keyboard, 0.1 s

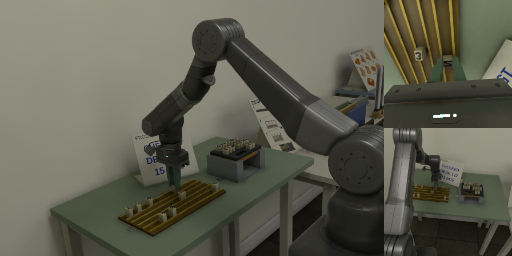R -95 569 1204, 0 100 0, -73 0 69, 19. Base. Camera 609, -2 30 95, 100 6 0

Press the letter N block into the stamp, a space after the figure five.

> r12 x19
